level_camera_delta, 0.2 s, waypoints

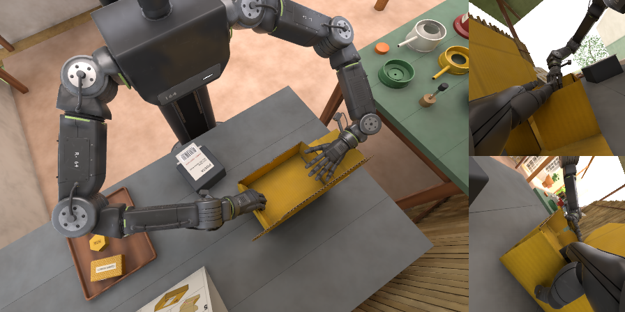R 13 767 149, 25 97 -8, 81 -16 57, 19, tips 13 25 103, 18 57 106, 3 57 106, -10 58 101, -23 53 92. L 217 766 286, -61 77 -21, 48 56 67, 41, tips 58 -73 73, 29 -122 79, 5 -131 83, -19 -123 80, -42 -106 65. Base. Camera 800, -5 92 38, 100 6 0

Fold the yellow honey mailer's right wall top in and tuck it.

R500501499501500499483t501518494i499484495m500490496r500499500l501497499 L499505500501500501503t501502502i500499499m500499498r500499499l498501500 B500500500
